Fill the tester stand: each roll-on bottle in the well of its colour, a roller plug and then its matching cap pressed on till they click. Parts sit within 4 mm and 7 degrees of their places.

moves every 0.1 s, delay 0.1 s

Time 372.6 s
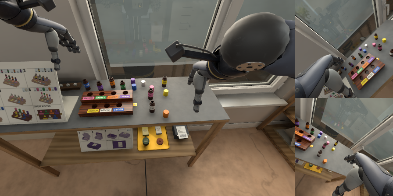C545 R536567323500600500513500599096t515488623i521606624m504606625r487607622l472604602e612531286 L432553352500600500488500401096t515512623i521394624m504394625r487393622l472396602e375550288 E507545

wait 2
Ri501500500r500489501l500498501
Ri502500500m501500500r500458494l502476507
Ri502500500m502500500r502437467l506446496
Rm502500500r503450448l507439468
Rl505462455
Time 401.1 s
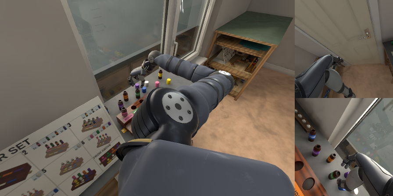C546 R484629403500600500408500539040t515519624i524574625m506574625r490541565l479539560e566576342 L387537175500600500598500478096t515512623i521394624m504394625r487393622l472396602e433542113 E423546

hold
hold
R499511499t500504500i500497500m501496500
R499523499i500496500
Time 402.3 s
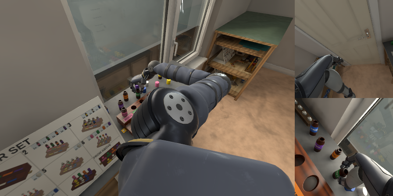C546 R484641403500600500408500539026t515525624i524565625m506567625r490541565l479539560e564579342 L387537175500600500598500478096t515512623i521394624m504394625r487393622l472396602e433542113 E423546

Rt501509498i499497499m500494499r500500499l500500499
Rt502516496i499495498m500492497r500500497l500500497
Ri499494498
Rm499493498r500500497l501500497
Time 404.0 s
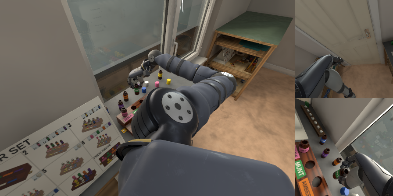C546 R483623390500600501401500516022t515527624i524564625m506565625r490543556l478542551e569576339 L387538175500600500598500478096t515512623i521394624m504394625r487393622l472396602e433542113 E423546

R495496450499482500500
R496503458499486500500
R496507468499489500500e504504493
R498508482499493500500
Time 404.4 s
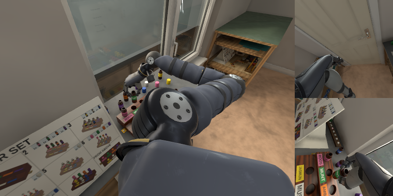C546 R481622371500600500400500493022t515528624i524564625m506565625r490543556l478542551e572576335 L387538175500600500598500478096t515512623i521394624m504394625r487393622l472396602e433542113 E423546

R499507494
R500504500
hold
R500500500
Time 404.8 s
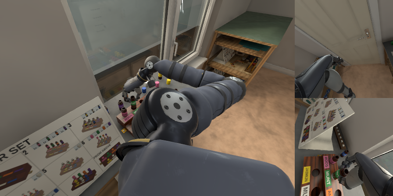C546 R480624368500600500401500488022t515528624i524564625m506565625r490543556l478542551e572576334 L387538175500600500598500478096t515512623i521394624m504394625r487393622l472396602e433542113 E423546

hold
hold
R500504500501500501500
R499508500502500502500
R499511500
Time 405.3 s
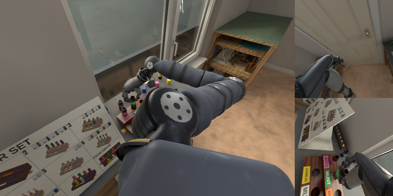C546 R480625368500600500401500488022t515528624i524564625m506565625r490543556l478542551e572577334 L387538175500600500598500478096t515512623i521394624m504394625r487393622l472396602e433542113 E423546

R500512500
R500513500
R500513500e500497502
R500511501e501493503
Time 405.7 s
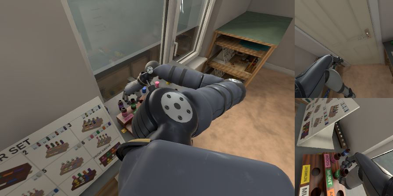C546 R480631368499600501401499488022t515528624i524564625m506565625r490543556l478542551e572577334 L387538175500600500598500478096t515512623i521394624m504394625r487393622l472396602e433542113 E423546

R501507500e500493503
R500503500e500495502
hold
hold
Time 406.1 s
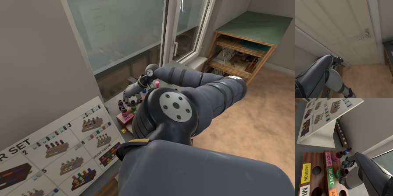C546 R480633368499600501401499488022t515527624i524564625m506565625r490543556l478542551e572575335 L387538175500600500598500478096t515512623i521394624m504394625r487393622l472396602e433542113 E423546

hold
R500499500t500509498i499496499m500495498
Rt499500500i500499500m500499500
R500498500t500499500i500502500m500501500
R500495500t500498500i500503500m500503500
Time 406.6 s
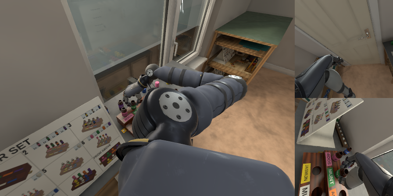C546 R480633368499600501401499488024t515526624i524564625m506566625r490543556l478542551e572575335 L387538175500600500598500478096t515512623i521394624m504394625r487393622l472396602e433542113 E423546

R500486500t500497500i500504500m500504500
R499477501t500493500i500507500m500508500r500499502l500499501
R494473511500504500500t500495500i500507500r500497503l501497503
R487475524499508500500m500504500r500498506l500499504
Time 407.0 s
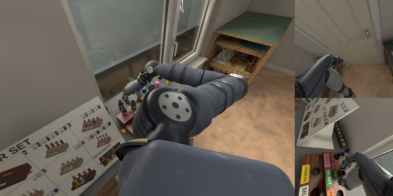C546 R480627369499600501401499488033t515522624i524569625m506571626r490542556l478542551e573573335 L387538175500600500598500478096t515512623i521394624m504394625r487393622l472396602e433542113 E423546

R480485536499512499500r500499504l500499503e481495525
R476495543499514499500l501499505e476497528
R476504545500514500500r500500502e474497527
R478510542500513500500r500500502l501500504
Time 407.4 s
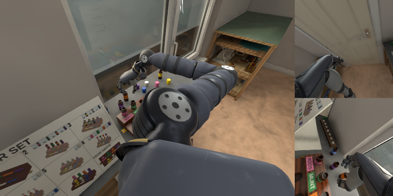C546 R471621385500600500400500507040t515519624i524574625m506575626r490540562l479539557e562570347 L387537175500600500598500478096t515512623i521394624m504394625r487393622l472396602e433542113 E423546

R484516530500511499500r500500502l500500502
R491520518501509499500r500500502
R496517508501506500500i500501500r500500502
R499511502r500500502
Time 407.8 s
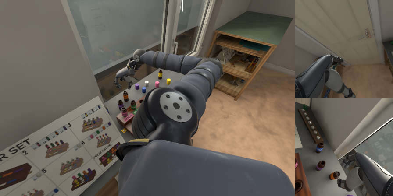C546 R465627396501600499402501521040t515519624i524574625m506575626r490540564l479539559e556568353 L387538175500600500598500478096t515512623i521394624m504394625r487393622l472396602e433542113 E423546

hold
hold
hold
R501512500t500505500i500496500m500494499
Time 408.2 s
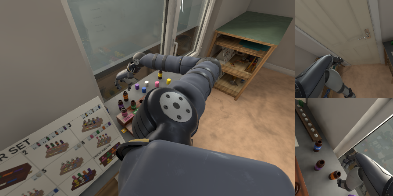C546 R465629397500600500403500523041t515519624i524575625m506575626r490540566l479539560e556568353 L387538175500600500598500478096t515512623i521394624m504394625r487393622l472396602e433542113 E423546

R501523500e497505501
R500525500i500496500m500495500
R500521500t500503500i500496500m500496500
R500516499t500503500i500496500m500496500
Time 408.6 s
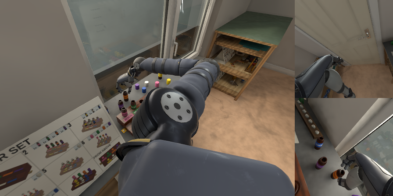C546 R465638396500600500403500523031t515524624i524571625m506569625r490540566l479539560e554570354 L387538175500600500598500478096t515512623i521394624m504394625r487393622l472396602e433542113 E423546

R500509499t500503500i500496500m500495500
R500504500t500504500i500496500m500501500
Rt500499500i500496500
Ri500496500
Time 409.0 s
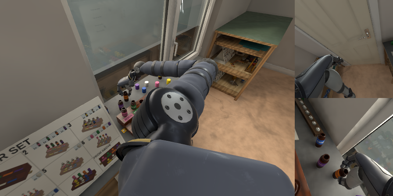C546 R465642397500600500403500523025t515526624i524566625m506567625r490540566l479539560e554570354 L387538175500600500598500478096t515512623i521394624m504394625r487393622l472396602e433542113 E423546

R500500500t501507498i499498499m500495499r500500499
Rt502515497i499497499m500492498r500500497l501500497
Rt501511498i499499499m500495499
R500498500t501511497i499496499m499495498r500500497
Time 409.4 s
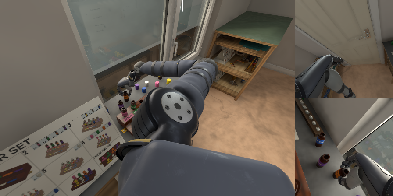C546 R465642396500600500403500523023t515527624i524565625m507566625r490540564l479539558e554570354 L387538175500600500598500478096t515512623i521394624m504394625r487393622l472396602e433542113 E423546

R500488500500499500500t500513497i499494499m499493498r500500497l501500497
R502476499500497500500
R509466494500493500500i499493498m500492497r500500497l500500498e512501491
R517460489500490500500t501514496i499492498r500500497l500500498e517504486
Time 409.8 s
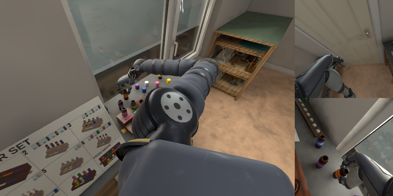C546 R466635396500600500402500520023t515528624i524566625m506566625r490540561l480539555e557569352 L387538175500600500598500478096t515512623i521394624m504394625r487393622l472396602e433542113 E423546

R527463484500488500500t501517495m500491496e523503480
R536472479500487500500t501519494i499491497m500490496r500501498l500501498e526504475
R541485476499487500500e527506471
R541496476499488500500e525507470
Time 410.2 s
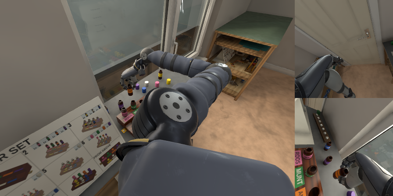C546 R476622390500600501400500505022t515528624i524565625m506566625r491540558l479539553e564571345 L387538175500600500598500478096t515512623i521394624m504394625r487393622l472396602e433542113 E423546

R534503480499490500500r499501499l500501499
R525507485500492500500
R513509491
R504508497499499499500r500501499l500501499
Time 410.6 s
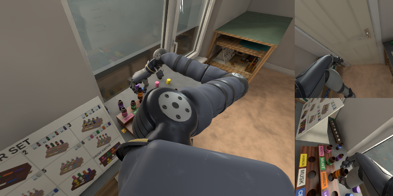C546 R490622381499600501401499490022t515528624i524565625m506566625r490541557l479541551e573573334 L387538175500600500598500478096t515512623i521394624m504394625r487393622l472396602e433542113 E423546

R500505500
hold
hold
hold
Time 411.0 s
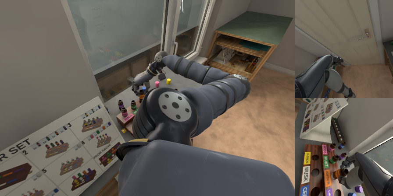C546 R492624380500600500401500489022t515528624i524565625m506566625r490542556l478542551e573573334 L387538175500600500598500478096t515512623i521394624m504394625r487393622l472396602e433542113 E423546

R500503500
R500508500
R500511500
R500512500
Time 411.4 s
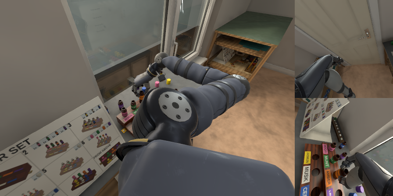C546 R492627380500600500401500489022t515528624i524565625m506566625r490542556l478542551e573574334 L387538175500600500598500478096t515512623i521394624m504394625r487393622l472396602e433542113 E423546

R500513500
R500513500
R500511499
R500507500
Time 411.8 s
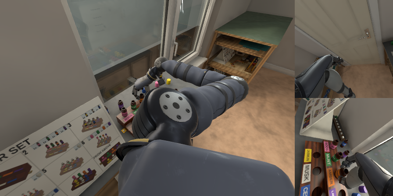C546 R492633380500600500401500489022t515528624i524565625m506566625r490542556l478542551e573575334 L387538175500600500598500478096t515512623i521394624m504394625r487393622l472396602e433542113 E423546

hold
R501501500
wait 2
R500500500t500509498i499496499m500495499
R500499500t500499500i500499500m500499500
R500498500t500499500i500501500m500501500
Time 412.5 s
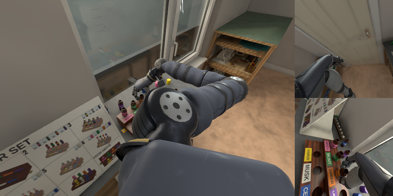C546 R492633380500600500401500489023t515527624i524565625m506566625r490542556l478542551e573575334 L387538175500600500598500478096t515512623i521394624m504394625r487393622l472396602e433542113 E423546

R500496500t500498500i500503500m500503500e500503499
R500486500t500497500i500504500m500504500
R498477500t500493500i500507500m500507500r500499502l500499501
R487473498t500494500i500506500r500497503l501498505
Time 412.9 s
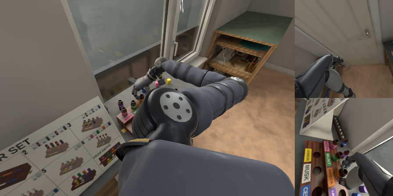C546 R492629380500600500401500489030t515524624i524569625m506569625r490542556l478542551e573574334 L387537175500600500598500478096t515512623i521394624m504394625r487393622l472396602e433542113 E423546

R473475497r500499506l500499504
R460484496i500502500r500500504l501498504
R452495496r500500503l500499504e477495528
R450504495r500500502l501499504e473497529
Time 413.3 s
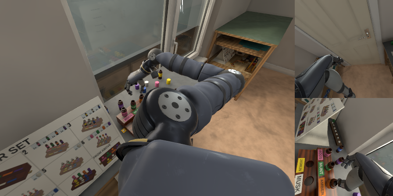C546 R479621379500600500401500489040t515519624i524574625m506574625r490540562l479539556e566571343 L387537175500600500598500478096t515512623i521394624m504394625r487393622l472396602e433542113 E423546

R453510495r500500502e471496528
R466516496r500500502
R480519498r500500502
R492516500r500500502
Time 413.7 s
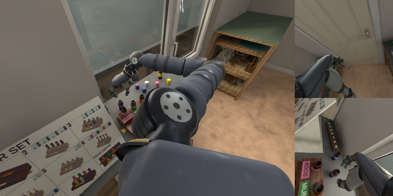C546 R462626377501600500401501489041t515519624i524574625m506574625r490540564l479539559e557569352 L387538175500600500598500478096t515512623i521394624m504394625r487393622l472396602e433542113 E423546

R498510500
hold
hold
hold
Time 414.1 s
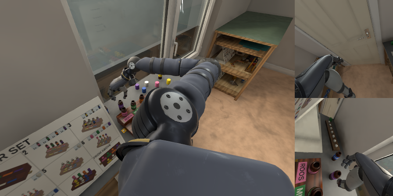C546 R460630377500600500401500489041t515519624i524574625m506574625r490540566l479539559e556569353 L387538175500600500598500478096t515512623i521394624m504394625r487393622l472396602e433542113 E423546

R501512500t500505500i500496500m500495500
R501523500
R500525500t500505500i500496500m500495500
R500521500t500504500i500496500m500495500e497505501
